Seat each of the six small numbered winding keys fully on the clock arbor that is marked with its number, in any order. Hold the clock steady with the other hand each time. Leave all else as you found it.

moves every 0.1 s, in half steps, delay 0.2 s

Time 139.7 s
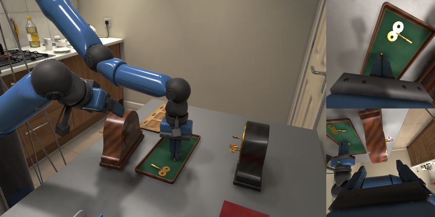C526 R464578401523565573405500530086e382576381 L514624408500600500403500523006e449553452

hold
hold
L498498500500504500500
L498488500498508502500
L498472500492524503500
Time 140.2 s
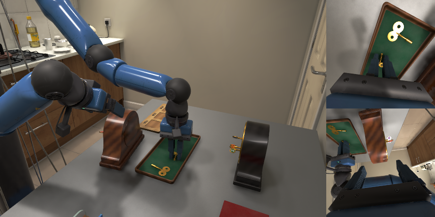C526 R464578401523565573405500530086e382576381 L514624408500600500403500524016e449553452

L496460502488544505523
L494456502482564505500
L494456502476580504500
L494464502474586500500
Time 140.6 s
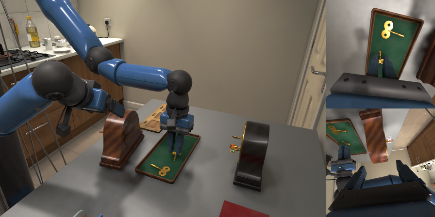C526 R464578401523565573405500530086e382576381 L514617408497600494412500547016e448555454

L494472500472586496500
L496482500469586492500
L496488500465584489500
L498492502465582483500
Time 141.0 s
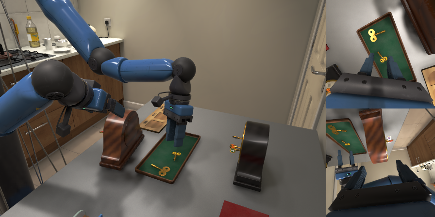C526 R464578401523565573405500530086e382576381 L512610408489597478459516590039e449557459

L500494502462580477500
L500492500462578473500
L500490502462576469500
L502490502459574465500
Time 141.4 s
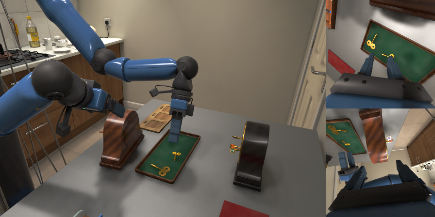C526 R464578401523565573405500530086e382576381 L512608408483590460522543588039e449559464

L504492504459572461500
L504500504459568455500
L506508504458566451500
L509518507458562447500
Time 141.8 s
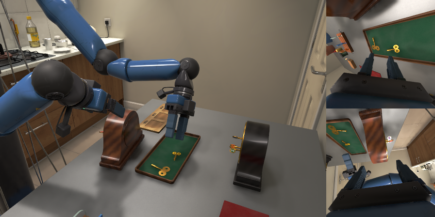C526 R464578401523565573405500530086e382576381 L513606409480580444574549545039e450560469

L509524507460558445500
L507530508466548448500
L506532506471536458500
L504532504482522473500
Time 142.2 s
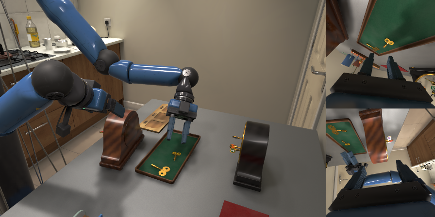C526 R464578401523565573405500530086e382576381 L514611410481568430598520492039e450562473

L502526502493512486500
L500518502498504494500
L500512500
L500506500
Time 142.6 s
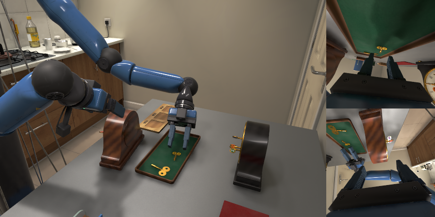C526 R464578401523565573405500530086e382576381 L515617411481563425597501476039e452560475

hold
hold
L496506500
L494514500500502500500
L496516498
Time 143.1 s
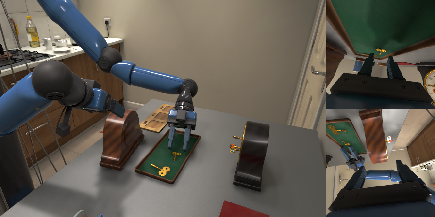C526 R464578401523565573405500530086e382576381 L515619411482563424597500476039e452560475

L500514498
L500508500
hold
L498502502500500500486
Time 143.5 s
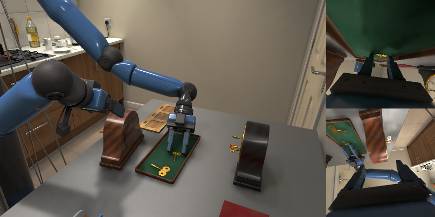C526 R464578401523565573405500530086e382576381 L515622410481563425597500475039e453559474

hold
hold
hold
hold
hold
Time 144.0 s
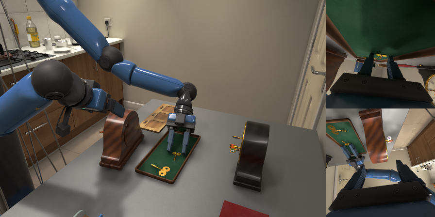C526 R464578401523565573405500530086e382576381 L515622411481563424597500475035e453559474

L498500500
L500490500
L500476498
L500470498
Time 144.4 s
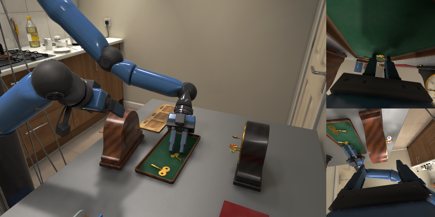C526 R464578401523565573405500530086e382576381 L515622411481563424597500475025e453559474

L498472500
L498482500
hold
hold
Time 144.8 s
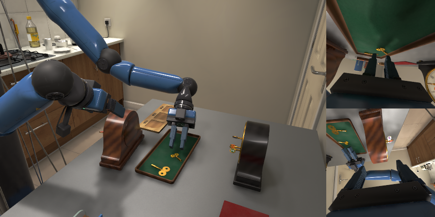C526 R464578401523565573405500530086e382576381 L515616410481563425597500476025e451561475

hold
L502506500500500500514
L500510500
L500512500
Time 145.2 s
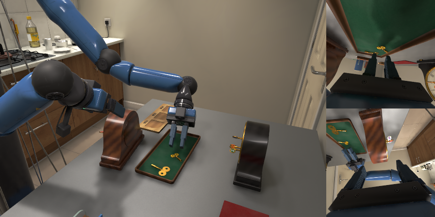C526 R464578401523565573405500530086e382576381 L515616410481563425597500475025e450561475

L500512500
hold
hold
hold
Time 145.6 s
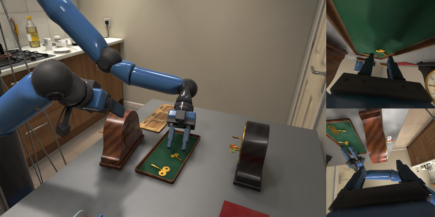C526 R464578401523565573405500530086e382576381 L515619410481563425597500475039e452560475

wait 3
L500498500500494500500
L500496498500484500500
L500494494500470500500
L500490494500456500500
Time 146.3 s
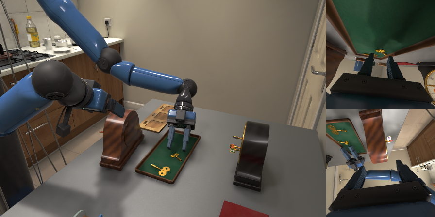C526 R464578401523565573405500530086e382576381 L515618410482563424597500477039e451561475

L500486494500442500500
L499482492500432500500
L498486494500434500500
L500496496498442500500
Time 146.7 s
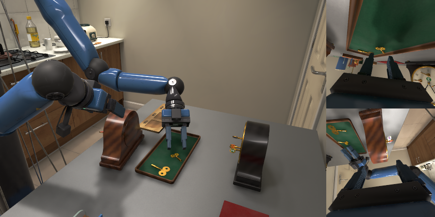C526 R464578401523565573405500530086e382576381 L515617409507563423600500510039e435573478

L502510498498462498500
L500520500500482498500
L500518500500494500500
L500512500
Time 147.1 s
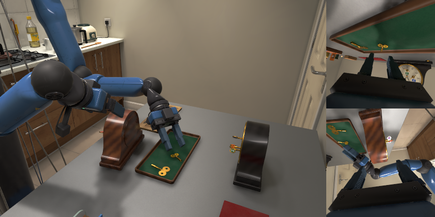C526 R464578401523565573405500530086e382576381 L515616408538563432587500549039e419579479

hold
hold
hold
hold
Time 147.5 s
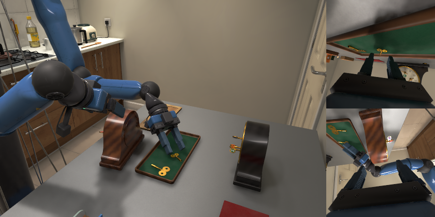C526 R464578401523565573405500530086e382576381 L515618408540563433586500551039e418580479

L500508500
L500516500
L500516500
L500514500
hold
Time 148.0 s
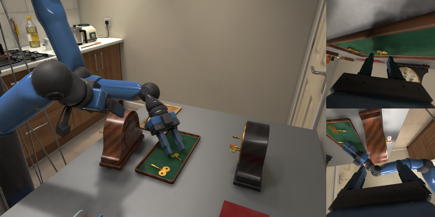C526 R464578401523565573405500530086e382576381 L515620408540563433586500551039e418580479

hold
L500502500500502500486
hold
hold
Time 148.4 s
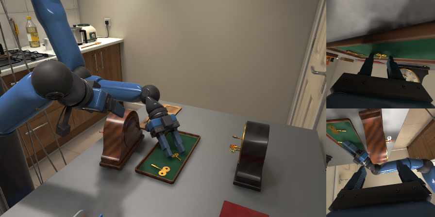C526 R464578401523565573405500530086e382576381 L515622408540563433586500551039e418579479

hold
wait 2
L498500500500500502494
L498490500
L500478500
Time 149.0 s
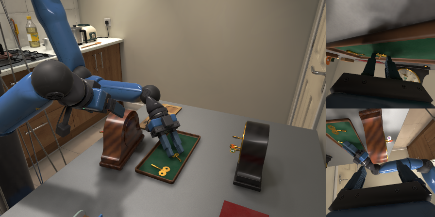C526 R464578401523565573405500530086e382576381 L515622408540563433586500551029e419579479

L500470500
L500470500
L500482500
hold
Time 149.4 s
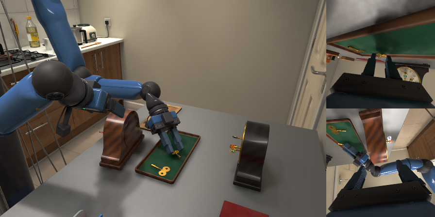C526 R464578401523565573405500530086e382576381 L515618408539563433586501551029e419579479

hold
L496482502500496498490
L490460507500494500500
L481432513502490502500
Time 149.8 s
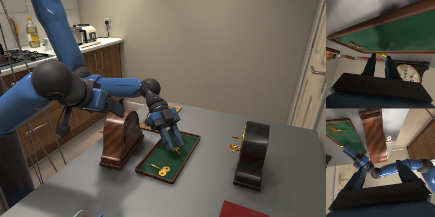C526 R464578401523565573405500530086e382576381 L515616408539563433586501551029e419579479

L475412518502486502500
L466404523500482500500
L454408528500480502500
L436426535502478502500
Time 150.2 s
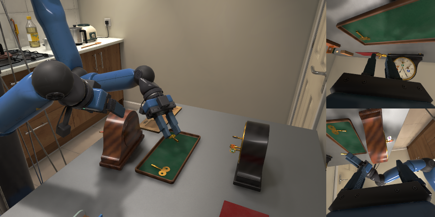C526 R464578401523565573405500530086e382576381 L511602411544564437582500557029e414581481

R500498502 L421448542502474502500
R503490510 L407464547502470502500
R505480520500500500508 L399476550502468504500
R513474537 L398488554502464504500
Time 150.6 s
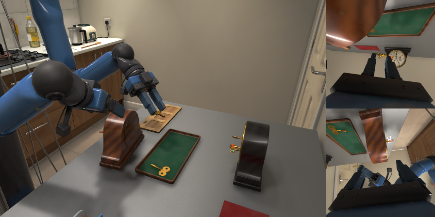C526 R464578401523565573405500530086e383576381 L498586419554565446570500571029e403583485

R520476555 L400498554502460504500
R523496562 L397508542502464504500
R523516560 L394516528502472504500
R515524545 L393522514502478502500
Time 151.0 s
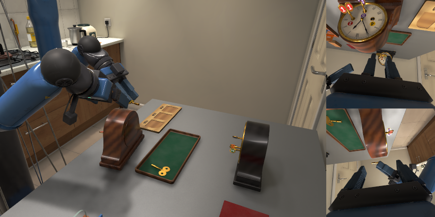C526 R467573409523565573405500530088e386575383 L476582430565567464548501588029e386584497

R508522525 L396526506502484502500
R503514510 L404526501500488502500
L414524500500488502500
L436518501502492502500
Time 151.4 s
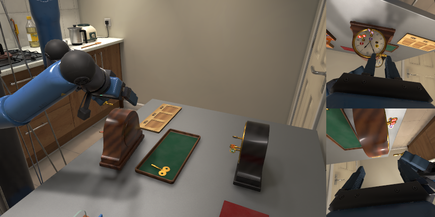C526 R470577419523565573405500530094e386575387 L453586435569568477532500595029e382580514

L460512499502496502500
L480508500
hold
L498500500
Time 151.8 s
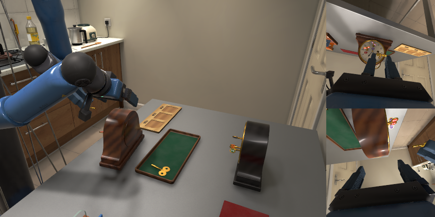C526 R471578420523565573405500530094e386575387 L438590435570569481526500597029e390579520

hold
R500502500 L502502500
R500510500 L510512495
R500520500 L523522492
R500532500 L541536487
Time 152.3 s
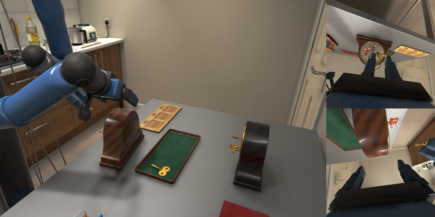C526 R470578419523565573405500530094e386575387 L438590435570569482526500597029e390579520

R500540500 L555546482498498500500
R500536500 L559542480
R500526500500500500466 L555530482
R500512500 L543514487
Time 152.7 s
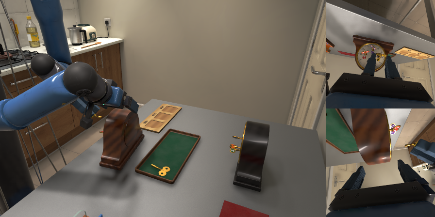C526 R471585420523565573405500530094e383576388 L446598432570569482525500597029e386580517

L531502492
L518498493
L508500497
hold
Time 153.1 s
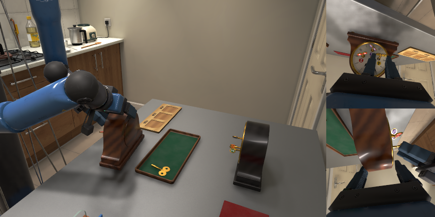C526 R471588420523564573405500530071e382577388 L456602429570569482525500597029e384581510

R500500500 L502498500
R500502500500500500492
R500504500
hold
hold
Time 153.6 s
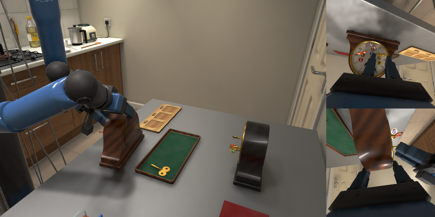C526 R471588420523565573405500530065e382577388 L457602428570569482525500597029e384582509

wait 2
L502500498
L504500498
L506500498502500500500
L508500497
